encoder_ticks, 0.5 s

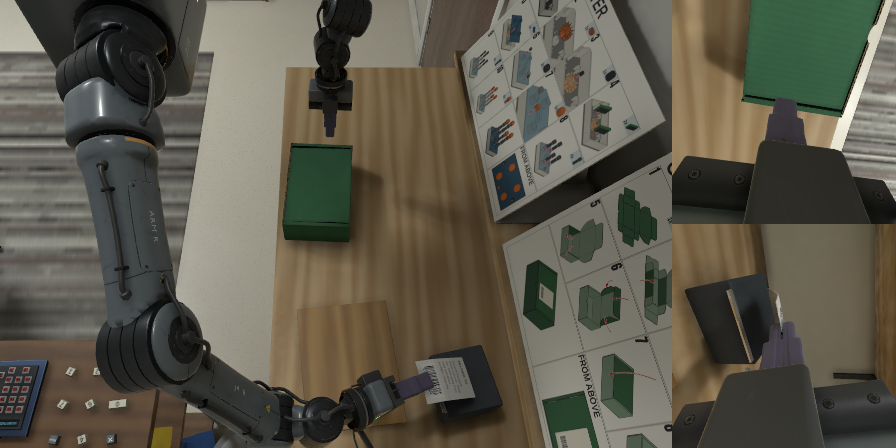R joints 33 72 -99 69 51 21 1, 488 -529 924, 90 36 -26, 25 5 97, 0. L joints 70 28 -97 117 -73 -22 82, 324 49 941, -1 -17 -99, -100 5 0, 0. Torso joints 527. Base. Camera 316 -733 1831, 2 51 -86, 100 -1 1
2418,2865,923,2834,2634,2285,2062,0,2846,2372,946,3382,1218,1801,2976,0,527,0,0,2048

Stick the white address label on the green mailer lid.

2375,2909,916,2904,2678,2260,2040,0,2846,2373,946,3383,1218,1802,2975,0,527,0,0,2048
